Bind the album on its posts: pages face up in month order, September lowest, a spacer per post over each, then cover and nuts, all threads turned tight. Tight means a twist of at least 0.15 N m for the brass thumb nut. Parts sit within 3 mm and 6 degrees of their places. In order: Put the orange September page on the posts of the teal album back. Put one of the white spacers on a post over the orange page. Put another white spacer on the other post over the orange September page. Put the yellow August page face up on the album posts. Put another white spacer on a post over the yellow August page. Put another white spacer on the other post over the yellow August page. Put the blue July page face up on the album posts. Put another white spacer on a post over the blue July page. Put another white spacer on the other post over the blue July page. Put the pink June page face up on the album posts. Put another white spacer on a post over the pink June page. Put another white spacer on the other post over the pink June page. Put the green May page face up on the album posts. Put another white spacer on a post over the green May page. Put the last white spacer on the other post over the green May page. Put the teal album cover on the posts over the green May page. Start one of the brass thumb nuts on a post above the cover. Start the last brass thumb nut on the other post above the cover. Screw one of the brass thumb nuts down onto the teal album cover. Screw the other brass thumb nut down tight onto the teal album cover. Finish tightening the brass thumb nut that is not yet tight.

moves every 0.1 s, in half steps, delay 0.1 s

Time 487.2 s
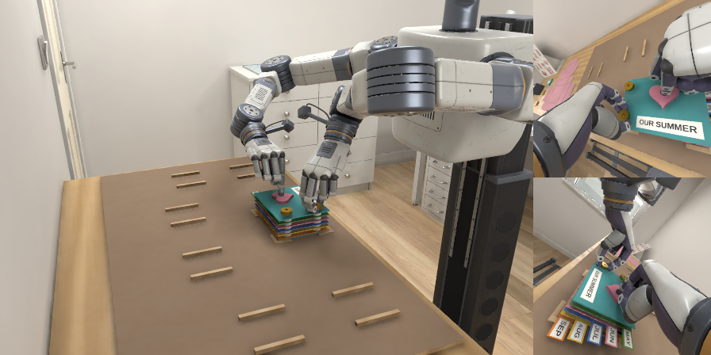C523 R504611495517586452529449419000t521544581i517550625m506543575r490540566l478539560e507567614 L524611480500600501554500584018t516468623i523436625m506435624r490460564l479461558e546536424

Lm500504499r500500497
Li499506499m500505499r500500497l500500498
Lt500492498r500500497l500500498
L500500500500508500500t500490497i499507498r500500497l500500498
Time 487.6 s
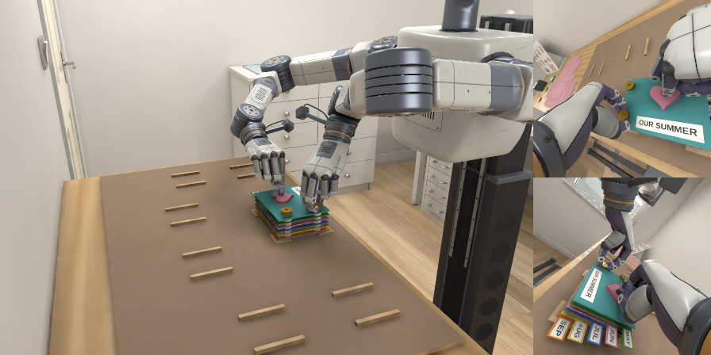C523 R504611495517586452529449419000t521544581i517551625m506543575r490540566l478539560e507567614 L524611480500600500554500584017t516468623i523437625m506435625r490460561l479461555e546536424

L500500500500534500500m500505498l500499498
L500502500500562500500r500499497l500499498
L502502499500590500500t501490497l500499498e548472441
L502500499500608500500
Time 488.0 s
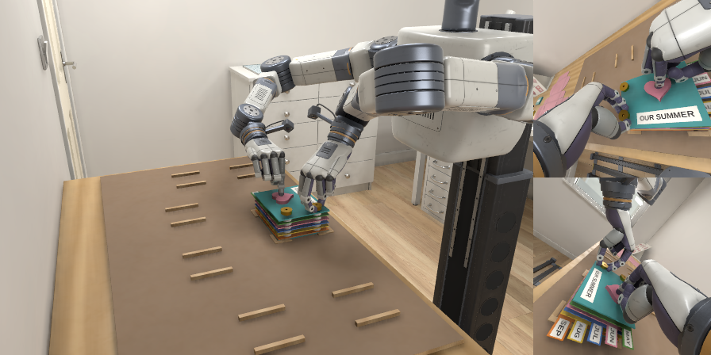C523 R504611495517586452529449419000t521544581i517550625m506543575r490540566l478539560e507567614 L524611480500600500588500547017t516468623i523438625m506436624r491460557l479459552e552533417

L502500499500616500500i499505499r499499499l500499499e587478413
L499500498502618499500e596480415
L499500498503614500500e590476433
L499502498503606500500r500498499
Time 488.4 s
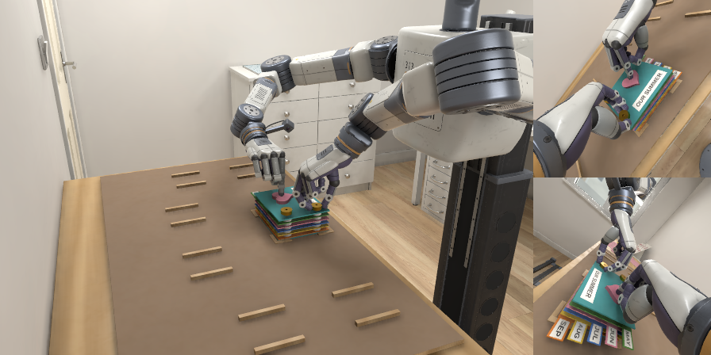C523 R504611495517586452529449419000t521544581i517550625m506543575r490540566l478539560e507567614 L524611480501600500597499476017t516469623i523437625m506436624r490459557l478459551e570528401

Ri499504501 L499500498501574502500
L497500500501540502500t500488497i500507498m500505499
L498500501501522502500e503478507
Ri499503500 L498500501500518500500
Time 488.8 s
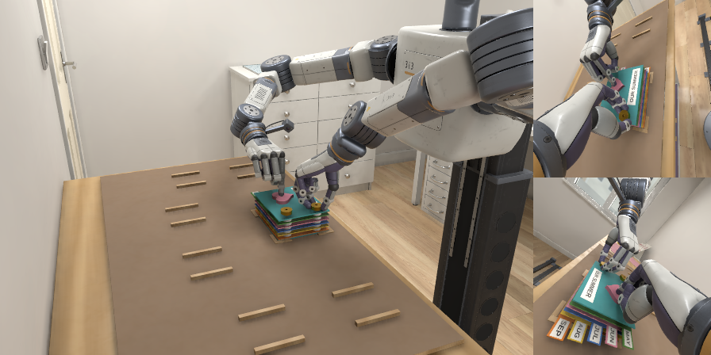C523 R504611495517586452529449419000t521544581i517551625m506543575r490540566l478539560e507567614 L524611480500600500581500441017t516469624i524438625m506436625r490457556l478459551e575522400

Ri500502500 L498502501502518499500
L497502500502520499500
Ri499503500 L498500501500520500500
L498500501500520500500
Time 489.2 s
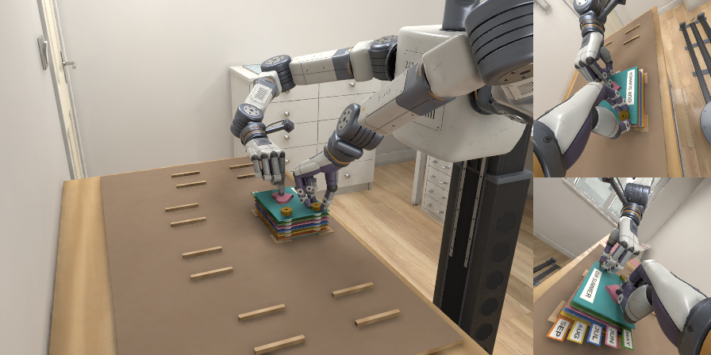C523 R504611495517586452529449419000t521544581i517550625m506543575r490540566l478539560e507567614 L524611480500600500572500430016t515469624i524439625m506437625r490457556l478459551e574516403

Ri499504501 L498502501500520500500
L498502501500520500500
L497500500500518500500e487460538
L497500500500518500500t502487496i499504499e497496505
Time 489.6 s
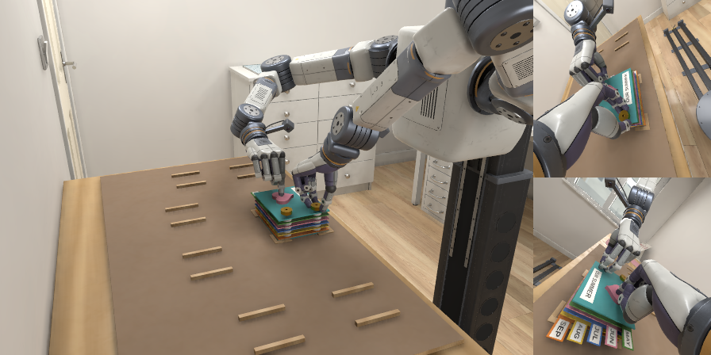C523 R504611495517586452529449419000t521544581i517550625m506543575r490540566l478539560e507567614 L524611480500600500561500421016t515469624i524439625m506437625r490457556l478459551e572507411

L496502501500526500500
Ri500502500 L498502501500538500500e520612423
L500500500502544499500t500487496m500503499e519622431
L498500501502544499500t499486496e513608452
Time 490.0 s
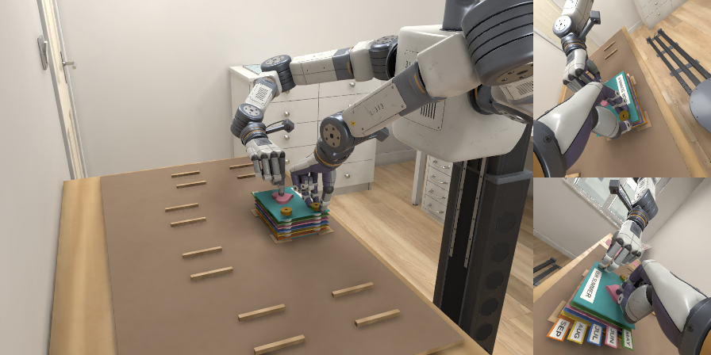C523 R504611495517586452529449419000t521544581i517549625m506543575r490540566l478539560e507567614 L524611480500600500540500408017t517469624i524438625m506437625r490457556l478459551e575524399

L498502501500544500500e502592473
Ri499504501 L498500501500544500500t499487496e494578487
L498500501500546500500
L498500501502532499500
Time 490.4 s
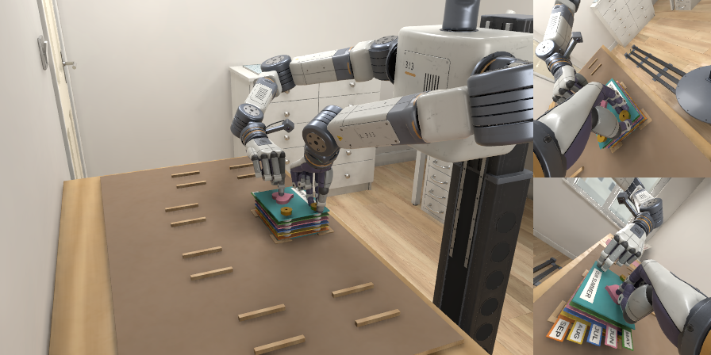C523 R504611495517586452529449419000t521544581i517550625m506543575r490540566l478539560e507567614 L524611480500600500506500400017t517469624i524438625m506437625r490457556l478459551e574540396

L498500501502514499500
hold
hold
L498502501499526498500
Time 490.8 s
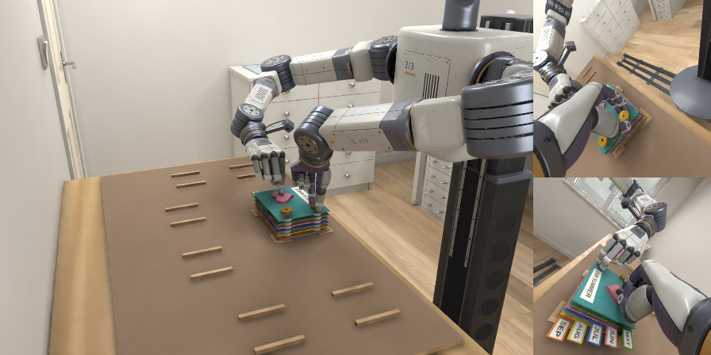C523 R504611495517586452529449419000t521544581i517550625m506543575r490540566l478539560e507567614 L524611480500600501503501400017t517469624i524438625m506437625r490457556l478459551e573541396

L498502501497558500500e463522522
L498502501500588500500e441522542
L498502501500606500500
Ri499503500 L500500503500618500500e420516569
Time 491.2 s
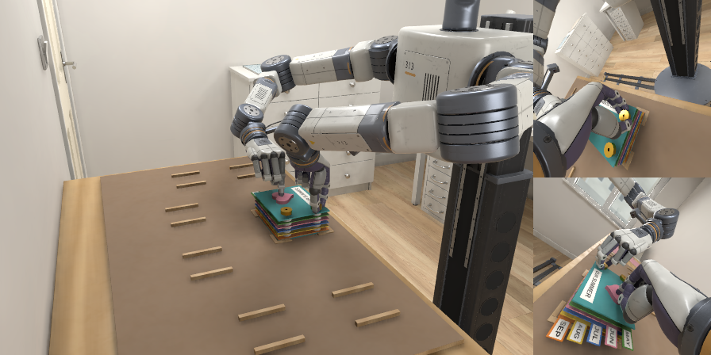C523 R504611495517586452529449419000t521544581i517550625m506543575r490540566l478539560e507567614 L524611479499600501441500420017t517469624i524438625m506437625r490457556l478459551e563546403

L498500504499620498500
L498502504499622498500t498487496e427498584
L501502504497620500500
Ri499504501 L500500503497620500500e451490573
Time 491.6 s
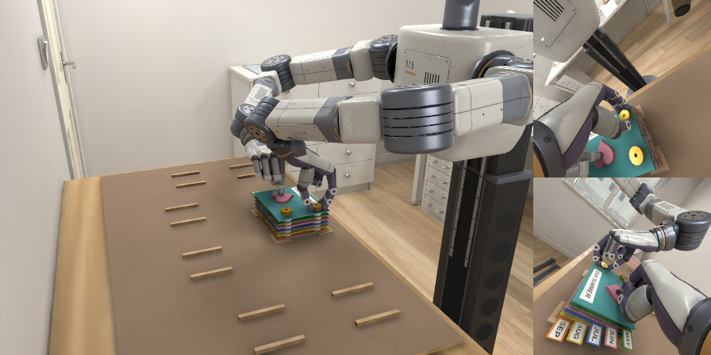C523 R504611495517586452529449419000t521544581i517550625m506543575r490540566l478539560e507567614 L524611480500600501400500493017t518469624i524438625m506437625r490457556l478459551e549546419

L500500503498620501500
L500500503498618501500e470482555
L501500504497610500500t496488496i499507498
L501500504497586500500e486460537
